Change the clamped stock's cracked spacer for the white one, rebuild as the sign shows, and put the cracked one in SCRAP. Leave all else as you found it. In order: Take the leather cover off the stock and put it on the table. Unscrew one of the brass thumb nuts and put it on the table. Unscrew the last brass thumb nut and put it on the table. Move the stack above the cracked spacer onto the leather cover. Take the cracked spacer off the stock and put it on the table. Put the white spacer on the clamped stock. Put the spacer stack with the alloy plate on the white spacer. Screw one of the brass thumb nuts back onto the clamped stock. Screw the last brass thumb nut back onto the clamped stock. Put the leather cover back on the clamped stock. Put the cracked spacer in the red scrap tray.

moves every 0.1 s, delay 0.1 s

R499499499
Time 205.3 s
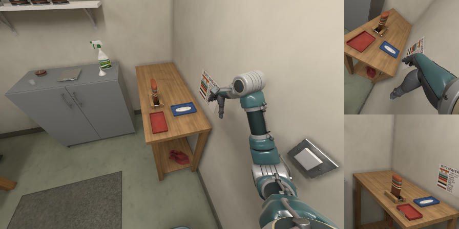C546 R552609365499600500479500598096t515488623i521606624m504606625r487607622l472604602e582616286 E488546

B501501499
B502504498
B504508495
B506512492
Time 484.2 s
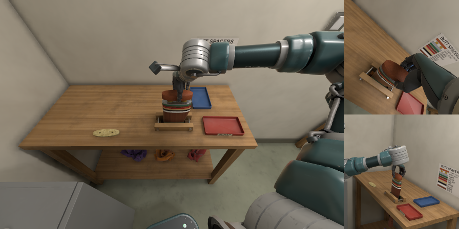C548 R510591354500600498488502599037t515519624i522571625m504570625r488567622l472568609e594528303 E482548

R502511499500501500500t503524495i499487497
R502508499
hold
hold
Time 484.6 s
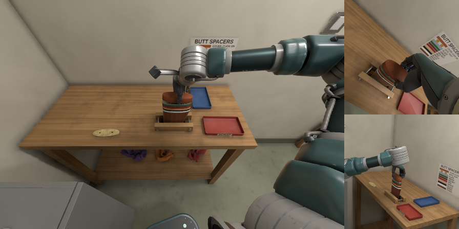C548 R510594354500600498489502599037t515519625i521571625m504570625r488567622l472568609e593529305 E482548

R501499499
R502495499
R502492499
R502491499
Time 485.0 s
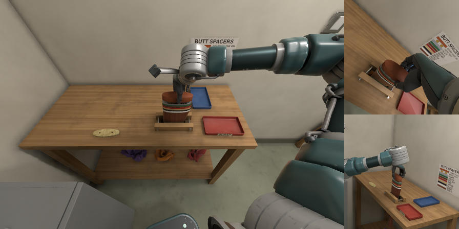C548 R510592354500600498489502599037t516519625i521572626m504570626r488567622l472568609e594528304 E482548

R501494499
hold
R502500499
R502500499
hold
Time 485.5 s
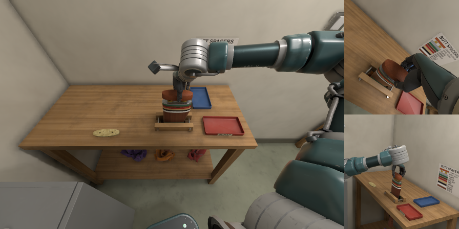C548 R510590354500600498490502599037t516519625i521572626m504570625r488567622l472568609e594528304 E482548

R501502500500500499500t500523494i500486496m500495498
R501503500500501498500
R501504500500501497500
R501504500
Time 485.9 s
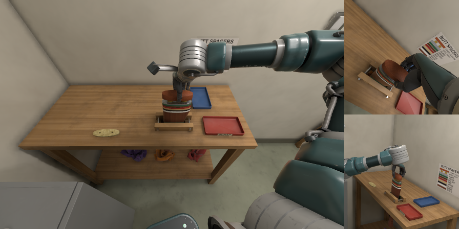C548 R510591354502600498490503599037t516519625i522571625m504570625r488567622l472568609e593528304 E482548

R501503500500500499500
hold
hold
R501501499500501500500
R501502500500502500500
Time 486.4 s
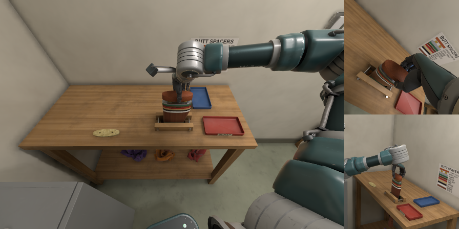C548 R510592354504600498490503600037t515519625i522571625m504570625r488567622l472568609e591527305 E482548

R501504500
R501505499
R502505498
R502505499
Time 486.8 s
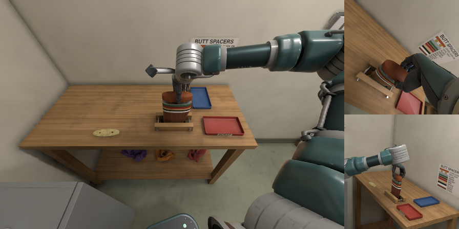C548 R510593355504600497492503600037t515519625i522571625m504570625r488567622l472568609e591527306 E482548

hold
hold
R501500499
hold
Rt501530491i499483495m501494498r500495498
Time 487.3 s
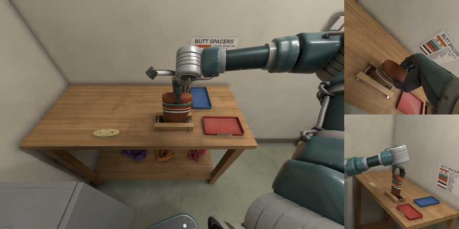C548 R510594354504600497492503600037t515519625i522571625m504570625r488567622l472568609e590528306 E482548

R502502499t504547480i498474491m501489496r500493498
R502503499t506556471i498468487m501485495r501491497
R502506499i499467487
R501509499t506556469i500465486m500483494l500497500
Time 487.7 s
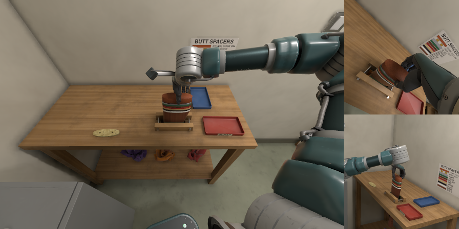C548 R510595355504600498492503600035t516521624i520571625m504570625r487567621l472568609e590528306 E482548

R502512499
R502516499
Rt508556468i502466487r501493498
hold
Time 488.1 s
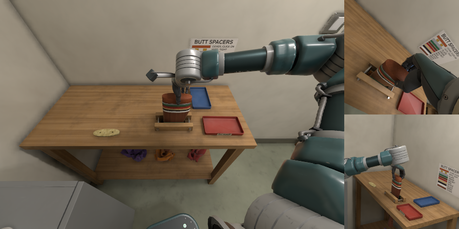C548 R509596356504600499492501600035t515521624i518571625m503570625r487566621l472565609e590529308 E482548

hold
R502515499
R502514499
R502506499
R502499499e494494502
R502498499
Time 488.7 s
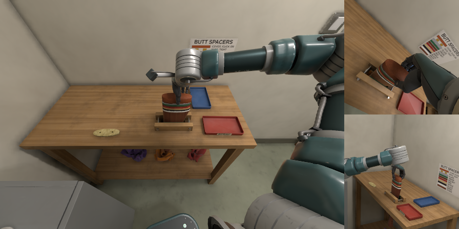C548 R509596356504600498492502600035t516521624i520571625m503569625r488566621l472565609e590529308 E482548

hold
hold
Rt502533489i500482495m501491497r500496499
Rt500499500i500499500m500499500r500499500
Ri500501500m500501500r500501500l500501500
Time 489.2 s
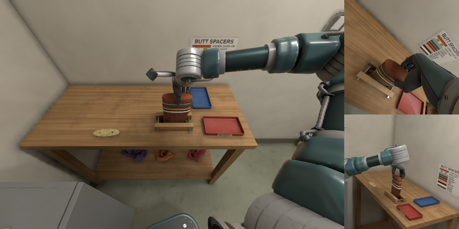C548 R510595354504600498492503600036t516520624i520572625m504570625r487567621l472565609e590528306 E482548

Rt500499500i500501500m500502500r500502500l500502500
Rt500500499i500502500m500502500r500503500l500503500
Rt500499500i500502500m500502500r500503500l500504500
Rt500493500i500509500m500507500r500509500l500512500
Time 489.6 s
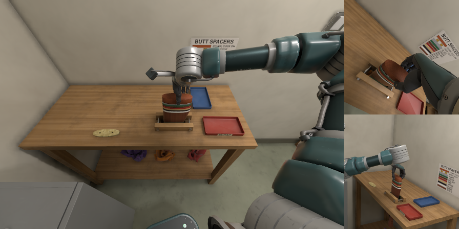C548 R510595354504600498492503600041t516517624i520574625m503572625r487569622l472567609e590528306 E482548

Rt499491500i500513500m500512500r500513500l501513500
Rt499494500i500509500m500509500l500513500
Rt499498500i500502500m501504500l500508500
Rt499501500i500497500
